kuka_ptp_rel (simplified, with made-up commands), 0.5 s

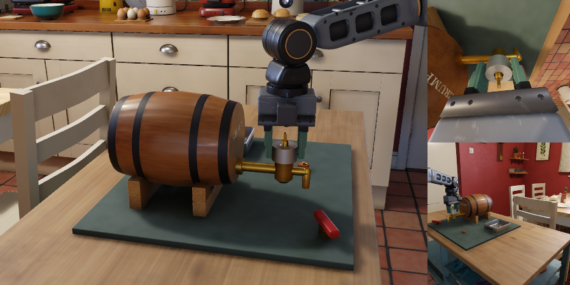R joints -27 35 67 0 78 114, 547 250 119, 0 1 -100, -100 -6 0, 44. Torso joints 325. Camera 532 1060 438, 16 -92 -36, -99 -17 -1

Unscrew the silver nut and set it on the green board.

PTP_REL {A1 0.04, A2 -0.09, A3 0.06, A4 0.08, A5 0.09, A6 -59.47}
GRIP(32.8)
